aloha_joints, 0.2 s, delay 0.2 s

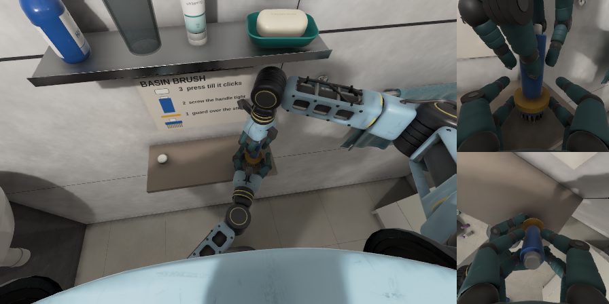R joints 67 42 -79 109 72 -90 125, 431 -131 1001, 0 1 -100, 51 -86 -1, 22, tips 19 -19 131, 19 19 131, -19 19 131, -19 -19 131. L joints -13 -7 -47 86 75 25 4, 425 -131 945, 91 -39 -12, -40 -92 0, 70, tips 19 43 131, 19 -43 132, -19 -32 134, -19 29 132. Torso joints 820. Base. Camera 120 -10 1505, 51 -6 -86, -12 -99 0
[-0.226, -0.122, -0.824, 1.494, 1.308, 0.428, 0.070, 0.62, 0.019, 0.043, 0.131, 0.019, -0.043, 0.132, -0.019, -0.032, 0.134, -0.019, 0.029, 0.132, 1.172, 0.725, -1.387, 1.896, 1.265, -1.577, 2.174, 0.19, 0.019, -0.019, 0.131, 0.019, 0.019, 0.131, -0.019, 0.019, 0.131, -0.019, -0.019, 0.131, 0.820, 0.000, 0.000, 0.000]

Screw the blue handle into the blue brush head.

[-0.230, -0.124, -0.821, 1.499, 1.311, 0.424, 0.062, 0.63, 0.019, 0.043, 0.131, 0.019, -0.043, 0.132, -0.019, -0.016, 0.131, -0.019, 0.016, 0.130, 1.223, 0.733, -1.442, 1.899, 1.293, -1.543, 1.547, 0.19, 0.019, -0.019, 0.131, 0.019, 0.019, 0.131, -0.019, 0.019, 0.131, -0.019, -0.019, 0.132, 0.819, 0.000, 0.000, 0.000]
